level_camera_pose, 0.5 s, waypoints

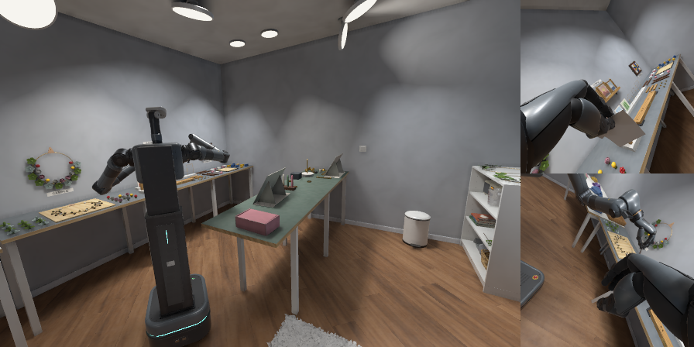R -678 261 1919, -1 100 1, -96 0 -26, 25, tips 16 26 124, 25 67 124, 6 68 125, -14 68 121. L -1043 263 1938, -12 79 60, 15 62 -77, 0, tips 17 -38 123, 24 -50 125, 6 -51 123, -12 -45 120. Base. Camera 649, -1 20 98, 100 4 0
R331565730499600501404500474025t500500500i500500500m500500500r500500500 L239566734488579560515562423000t500500500i500500500m500500500r500500500 B500500500

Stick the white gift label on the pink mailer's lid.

R330565730499600501404500474025 L239566735488579560515562423000t501489497i499509497m500505497r500499500 B471500517
